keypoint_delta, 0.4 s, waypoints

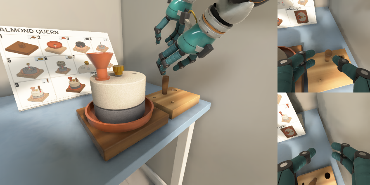R 103 -15 526, -27 79 55, 90 1 43, 34, tips 0 -26 146, 12 24 146, -12 25 147. L 100 69 381, -34 68 65, 90 2 44, 37, tips 0 28 145, 12 -27 147, -12 -26 147. Base. Head 8 22. Camera 1005, 0 37 93, 100 0 0

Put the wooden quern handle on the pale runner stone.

R500500499496500499504500503t500499500i500500500m500500500 L513526508501492508494494502t500500500i500500500m500500500 B500500500
